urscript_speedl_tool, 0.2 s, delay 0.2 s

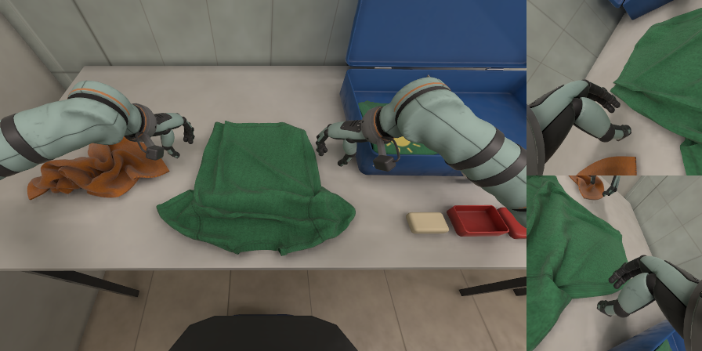R 153 405 318, 0 100 0, -75 0 67, 34, tips 13 16 104, 18 63 105, 4 62 105. L -185 405 347, 2 100 3, -42 3 -91, 34, tips 13 -16 104, 18 -62 105, 4 -63 105. Base. Head 0 44. Camera 496, 0 83 55, 100 0 0

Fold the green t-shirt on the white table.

speedl(in_tool([-0.085, 0.130, 0.040, -0.03, 0.00, 0.04]), a=5) # right
rq_move(147) # right
set_thumb([0.000, 0.000, 0.000]) # right
set_index([0.000, 0.000, 0.000]) # right
set_middle([0.000, 0.000, 0.000]) # right
speedl(in_tool([-0.008, -0.174, 0.045, -0.02, 0.00, -0.25]), a=5) # left
rq_move(149) # left
set_thumb([0.000, 0.000, 0.000]) # left
set_index([0.000, 0.000, 0.000]) # left
set_middle([0.000, 0.000, 0.000]) # left
set_base([0.000, 0.000, 0.00])
set_head([0.00, 0.00])
